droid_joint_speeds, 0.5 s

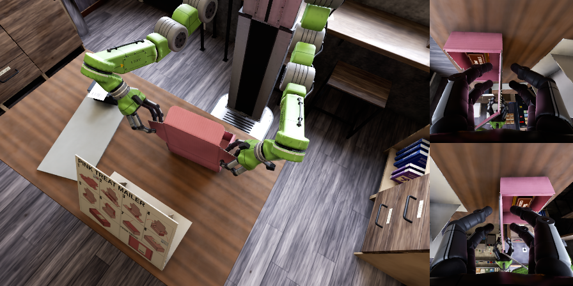R joints 10 29 38 42 94 -144 -123, 627 -150 176, 0 58 -82, -100 -4 -3, 30, tips 18 -23 146, 18 23 147, -18 23 147, -18 -23 147. L joints 11 17 52 40 89 -137 -123, 612 151 169, 7 -57 -82, 100 8 3, 30, tips 18 23 146, 18 -23 147, -18 -23 147, -18 23 147. Torso joints 693. Base. Camera 913 230 880, -42 -19 -89, -47 88 3

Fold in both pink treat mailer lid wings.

[-0.02, 0.00, -0.06, 0.04, -0.06, 0.07, -0.07, 0.81, 0.000, 0.007, 0.000, 0.000, -0.010, 0.000, 0.000, -0.009, 0.000, 0.000, 0.010, 0.000, -0.01, -0.03, 0.00, 0.04, -0.03, 0.04, -0.02, 0.81, 0.000, -0.007, 0.000, 0.000, 0.009, 0.000, 0.000, 0.011, 0.000, 0.000, -0.009, 0.000, 0.000, 0.000, 0.000, 0.000]
